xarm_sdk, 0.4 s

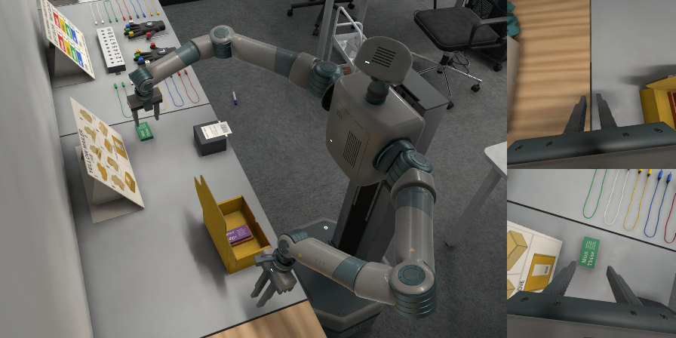R 656 -624 107, 0 -24 -97, -100 -7 1, 74. L 581 289 119, 38 2 -93, 6 -100 0, 24. Base. Camera 912 829 1427, -31 -58 -75, -90 43 4
right.set_servo_cartesian([656.2, -623.7, 106.8, 179.3, -13.8, -85.8])
right.set_gripper_position(494)
left.set_servo_cartesian([581.1, 288.5, 118.9, 180.0, -22.1, 3.6])
left.set_gripper_position(161)
base.move(0.0, 0.0, 0.0)

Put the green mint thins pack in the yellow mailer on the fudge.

right.set_servo_cartesian([667.8, -657.3, 92.4, 180.0, -15.0, -90.5])
left.set_servo_cartesian([581.1, 288.6, 118.7, 179.9, -22.0, 3.7])
base.move(0.0, 0.2, 0.0)
